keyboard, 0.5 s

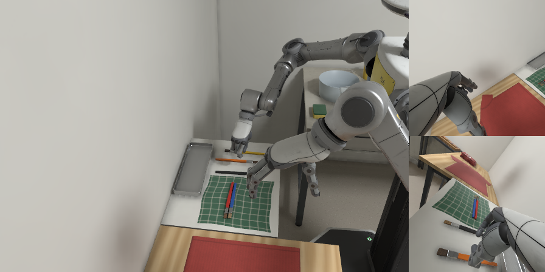R 109 987 1215, -4 100 0, -45 -2 -89, 9, tips 17 33 123, 18 69 124, 7 47 80, -11 43 71. L 137 541 555, 0 100 0, 99 0 -13, 104, tips 9 10 133, 25 -112 135, 7 -113 135, -11 -113 131. Base. Camera 1828, -3 59 81, 100 5 0

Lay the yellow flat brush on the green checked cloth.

R> d8 r1 w36 i1 q12 l1 x1
